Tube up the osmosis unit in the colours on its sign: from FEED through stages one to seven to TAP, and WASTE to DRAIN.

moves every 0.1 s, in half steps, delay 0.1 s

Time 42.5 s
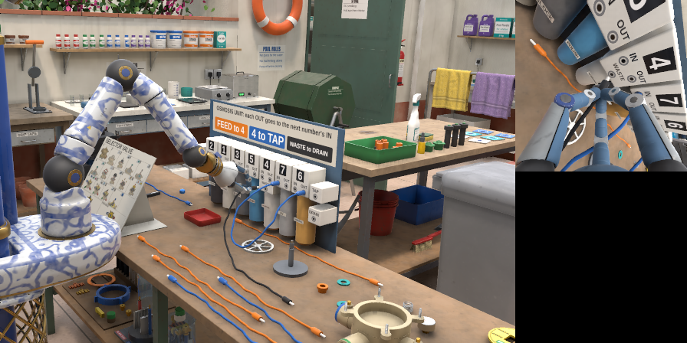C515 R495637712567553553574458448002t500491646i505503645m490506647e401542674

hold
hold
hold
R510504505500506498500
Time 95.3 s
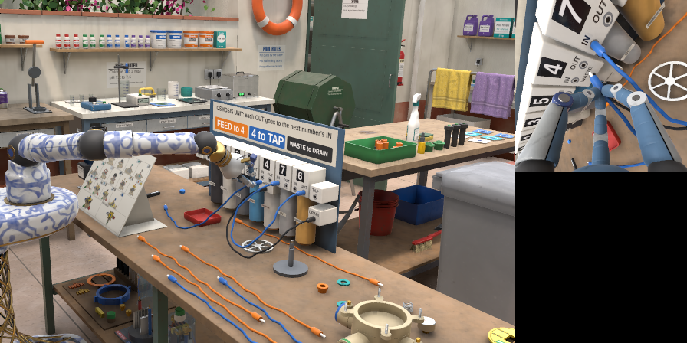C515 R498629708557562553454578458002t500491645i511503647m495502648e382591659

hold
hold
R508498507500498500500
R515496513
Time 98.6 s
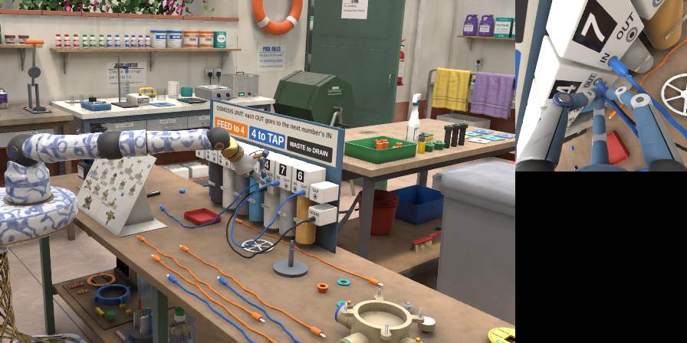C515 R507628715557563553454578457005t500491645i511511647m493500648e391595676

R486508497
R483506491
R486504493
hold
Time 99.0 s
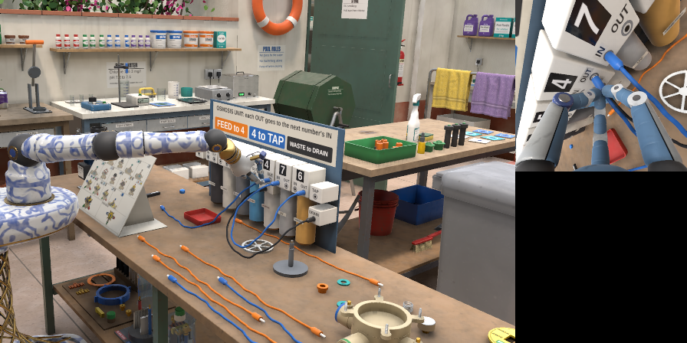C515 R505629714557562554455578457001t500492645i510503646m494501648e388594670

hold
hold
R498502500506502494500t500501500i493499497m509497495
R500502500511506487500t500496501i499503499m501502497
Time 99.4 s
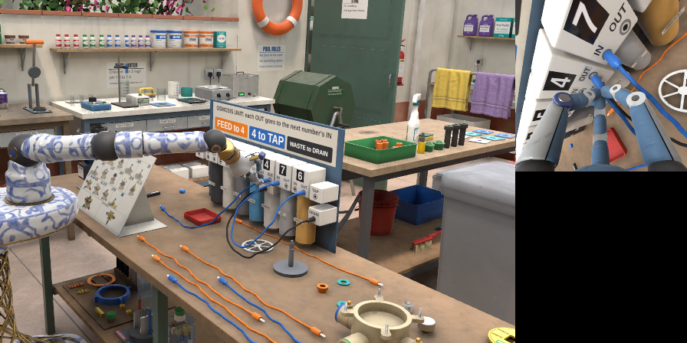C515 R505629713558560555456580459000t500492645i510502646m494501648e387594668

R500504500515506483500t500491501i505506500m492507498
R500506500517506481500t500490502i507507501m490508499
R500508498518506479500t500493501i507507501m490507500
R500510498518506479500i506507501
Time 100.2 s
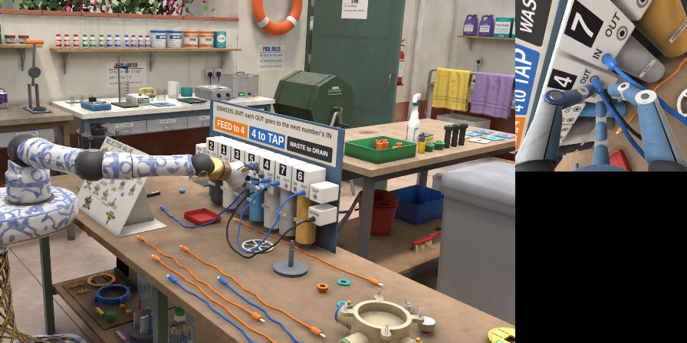C515 R505631713574534558473594479024t500481647i518510646m483510646e380606654

R500500500i500500501
hold
Ri499500501
hold
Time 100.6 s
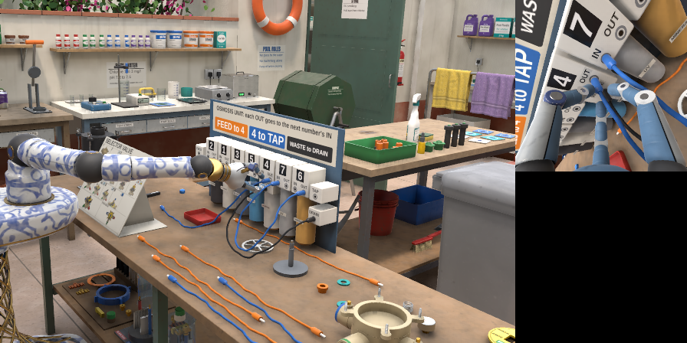C515 R505631713574534559473594479023t500481647i517510647m483510646e380607654

hold
R500500498
Ri500500499
hold
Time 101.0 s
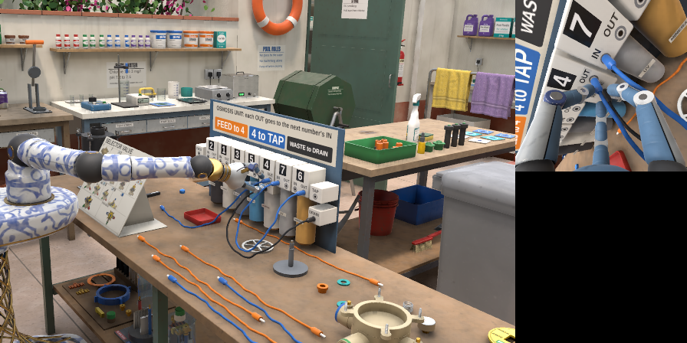C515 R505631712574534559473594479023t500481647i516509647m483510646e380607653

hold
R506498502i501501500
R510498505498502500500t500503500i498499500m502499500
R508498507t500505500i497498500m504498500
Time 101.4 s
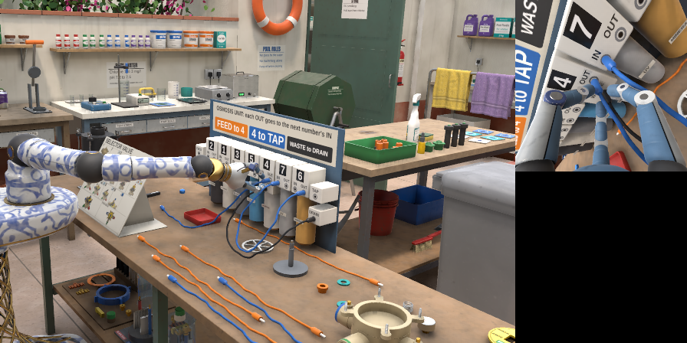C515 R506631713574534558473594479022t500481647i516510646m483510646e381606655

R504498504500500500500t500505500i497497500
R504500502t500505500i496497500m504498500
R504500502t500501500m504497500
Rt500499500i496498500m504497500
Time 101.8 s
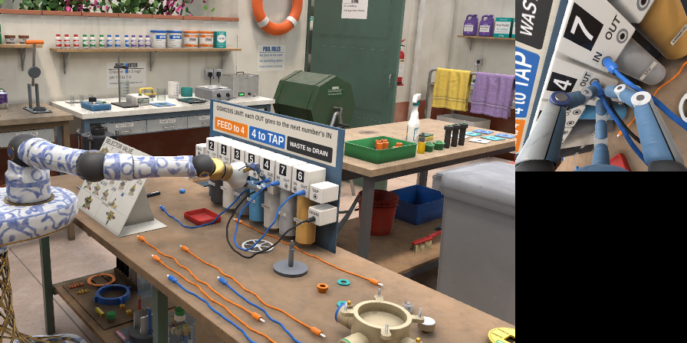C515 R506630713574534558473594479012t500486647i512507646m488507647e381606655

R502500502i496497500m504497500
R502498502i496497500m500500499
R502496502t500505498i496497497m505497497
R504494504t500513494i486492491m516491491
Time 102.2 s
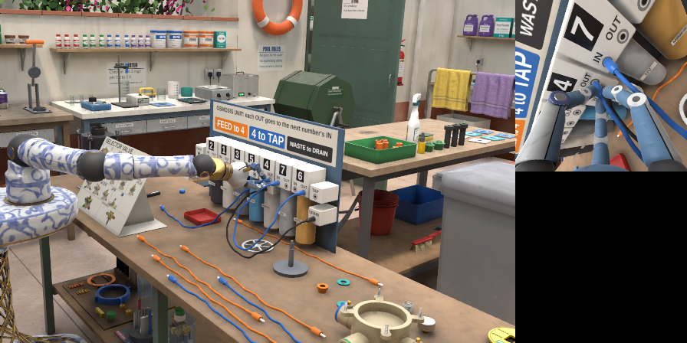C515 R507630713574534558473594479010t500485647i509506647m489506646e381606656

R506494506t500520489i478487483m524486483
R507496509t500520488i475485480m526485480
R509496513
R513498517i476485481
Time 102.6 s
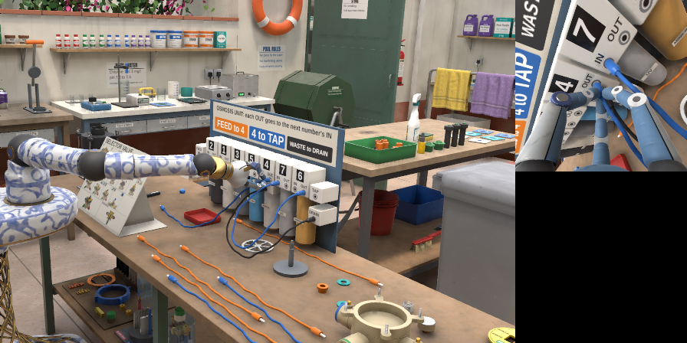C515 R507630713574534558473594479006t500489645i508506646m490506646e382606656

R516498521t500516491i478487484m523486484
R518500525t500512493i483489488m519488488
R520500530t500513493i482488487
R522500532t500513493i480487487m520486487
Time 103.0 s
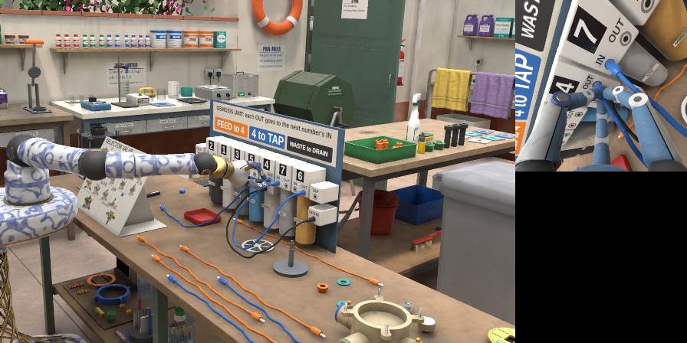C515 R508629715574535558472594479007t500490644i509507645m491508646e383606658

R520500530t500514493i479486486m521485486
R524500534t500514492i478485485m522484485
R525500536i478484484m523483484
R525502536t500514491i477483483m524482483
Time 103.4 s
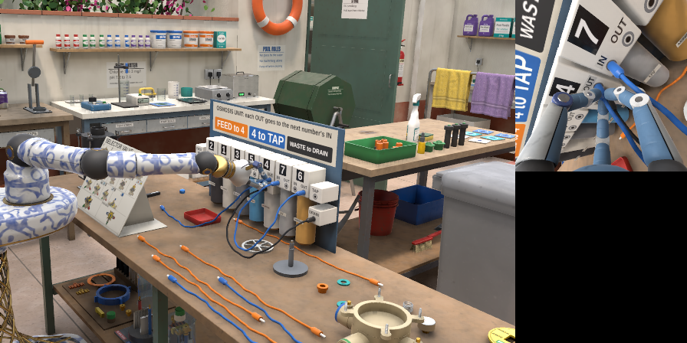C515 R509629715574535557472594479007t500492644i509509645m491510645e384606659

Rt500514491i476482482m525481482
R523502536
hold
hold
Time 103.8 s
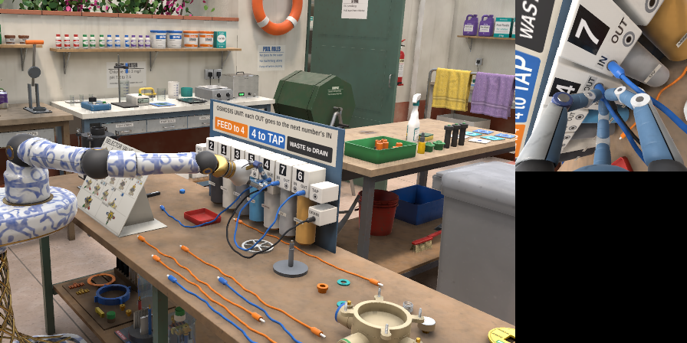C515 R509629715574536557472593478007t500493643i509510645m491511645e384605660

hold
hold
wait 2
R510502521
R500502506m525481483
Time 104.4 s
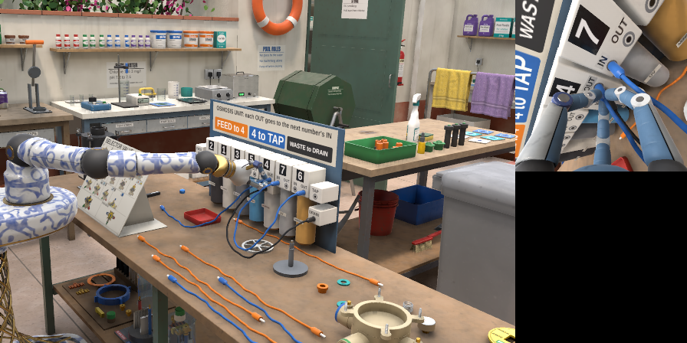C515 R509629715574536557472593478007t500493643i509510645m491511645e384605659

R496502500t500509495i482486488m518486488
R496500500t500499500i495494497m505493497
R494492500t500493503i504501501m495500501
R490484497t500493502i505502501m494501501
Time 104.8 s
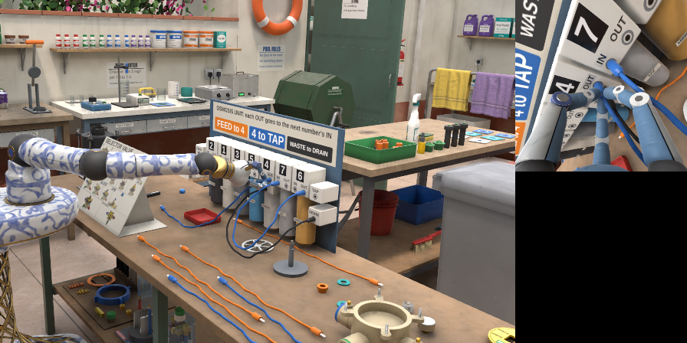C515 R508630715574535558473594479008t500489645i511507646m491507646e382606657

R487472491t500493502i504502501m493501501
R481468485t500497500m496501500
R474456478i501500500m499500500
R466444473500500502500t500501500
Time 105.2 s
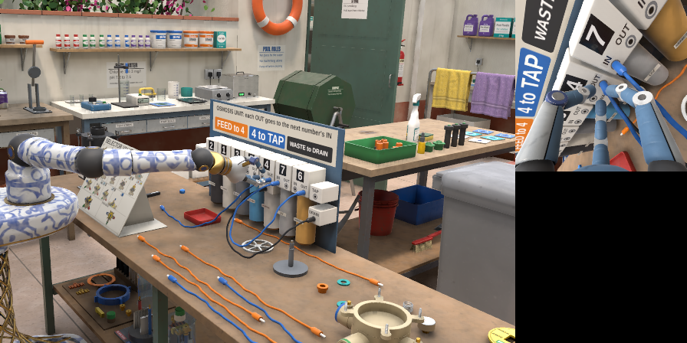C515 R504624712574534558473594479019t500482647i515509647m484508646e379601652

R466440473i500499500m501500500e468448472
R470442478
R479452484500498498500
R488462493
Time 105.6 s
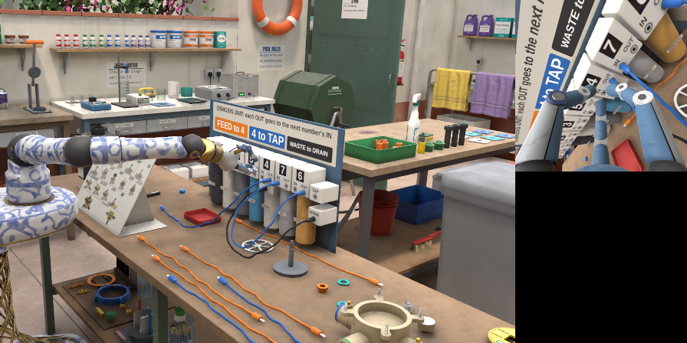C515 R497612706574535558472594479018t500483647i515508647m485508646e373592647

R496478498
R500492500
hold
hold
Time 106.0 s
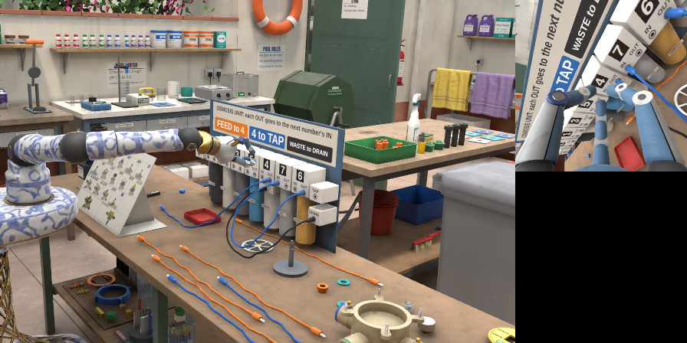C515 R497608706574534558473594479018t500483647i515508647m485508646e372591647

hold
B500497499
B500491499
B499483500
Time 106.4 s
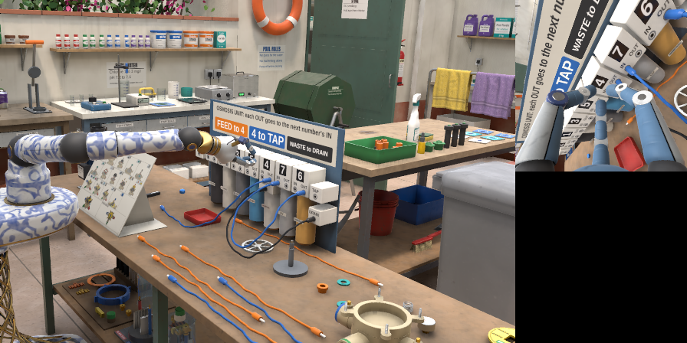C515 R498608705574534558473594479018t500483647i515508647m485508646e373591645

B499477500
B499471500
B500466500
B499461501
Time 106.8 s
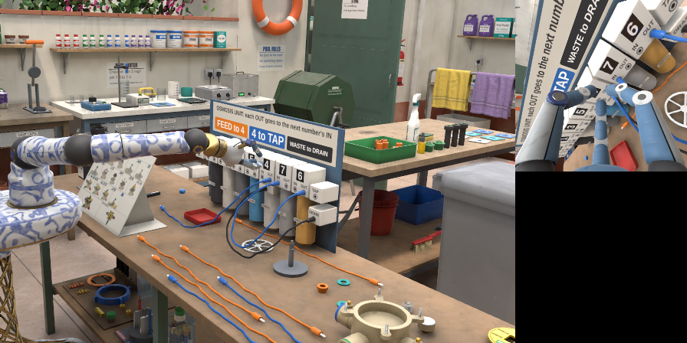C515 R505608695574534558473594479018t500483647i515508647m485508646e380591636

B499457500
B499453500
B499451500
B499449500
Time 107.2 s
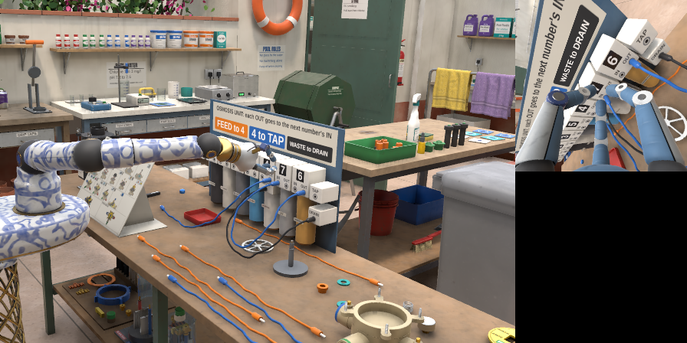C515 R517608680574534558473594479018t500483647i515508647m485508646e392591621

B499448500
B499448500
B499450501
B499452500
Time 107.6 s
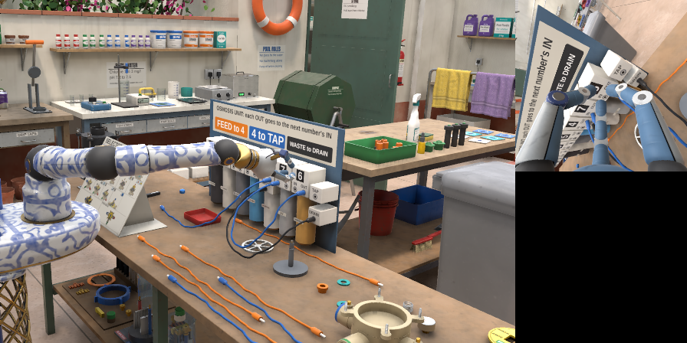C515 R530608662574534558473594479018t500483647i515508647m485508646e405591603

B499455500
B499458500
B499462500
B499467500
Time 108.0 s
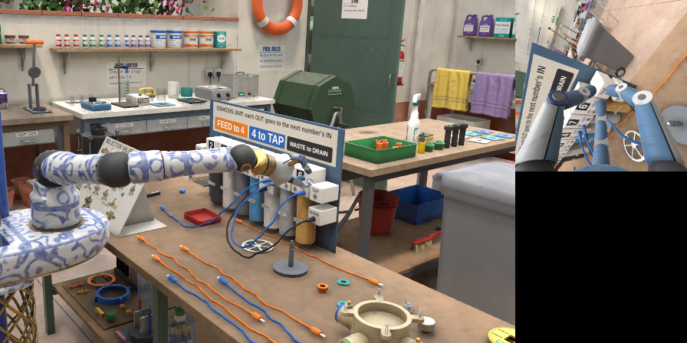C515 R541608648574534558473594479018t500483647i515508647m485508646e416591589

B499473500
B500480500
B500487500
B500493500
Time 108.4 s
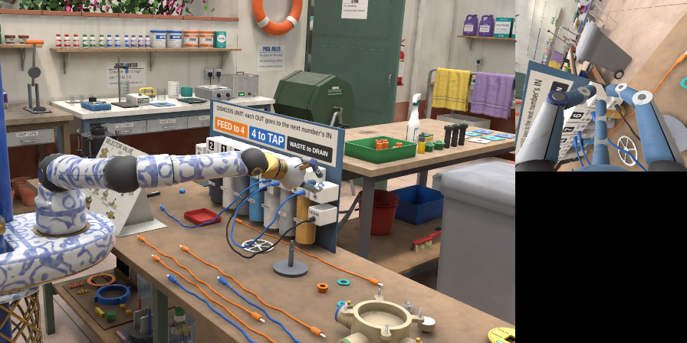C515 R547608641574534558473594479018t500483647i515508647m485508646e422591582

hold
hold
R500496500
R496482498
